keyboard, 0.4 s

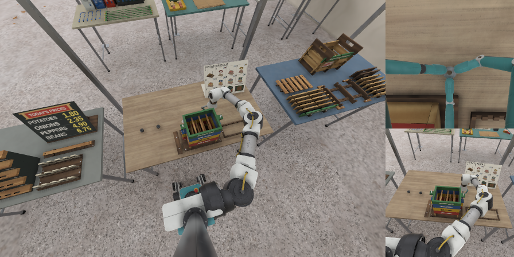R 154 1040 645, -3 100 1, 96 3 -27, 16, tips 0 -13 167, 13 8 167, -14 8 167. Base. Camera 1052, 0 90 44, 100 0 0

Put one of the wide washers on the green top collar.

> d43 r71 s35 l1 x15 thumb 0 2 -1 index -2 -2 -2 middle 4 -1 -2
